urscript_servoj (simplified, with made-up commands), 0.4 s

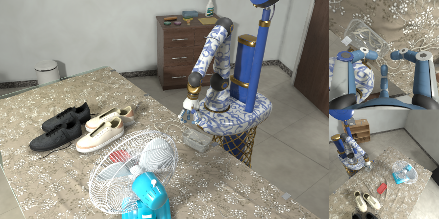R joints 10 -2 26 136 -2 39 85, 362 84 154, 12 0 -99, 39 -92 4, 32, tips 0 -25 132, 21 12 132, -21 12 132. Torso joints 467. Camera 1307 1118 1154, -50 -67 -55, -80 60 0
servoj([0.1702, -0.0290, 0.4608, 2.3744, -0.0281, 0.6749, 1.4798])
rq_move(197)
set_thumb([0.000, -0.025, 0.132])
set_index([0.021, 0.012, 0.132])
set_middle([-0.021, 0.012, 0.132])
set_torso([0.467])

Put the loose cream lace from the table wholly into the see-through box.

servoj([0.2465, 0.0353, 0.3604, 2.3877, -0.0342, 0.5290, 0.9014])
rq_move(196)
set_thumb([0.000, -0.025, 0.133])
set_index([0.022, 0.012, 0.133])
set_middle([-0.022, 0.012, 0.133])
